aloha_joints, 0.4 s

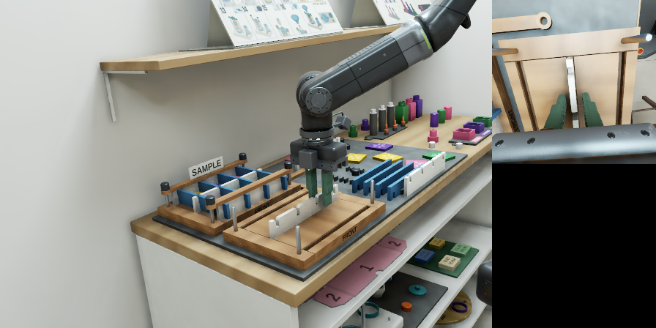R joints -61 30 86 0 64 -51, 345 385 56, 0 0 -100, -93 -38 0, 24. Torso joints 327. Base. Camera -386 845 414, 88 -36 -30, -40 -91 -9
[-1.069, 0.526, 1.502, -0.001, 1.114, -0.890, 0.22, 0.327, 0.000, 0.000, 0.000]

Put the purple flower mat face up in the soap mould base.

[-1.063, 0.502, 1.477, -0.001, 1.164, -0.888, 0.22, 0.327, 0.000, 0.000, 0.000]
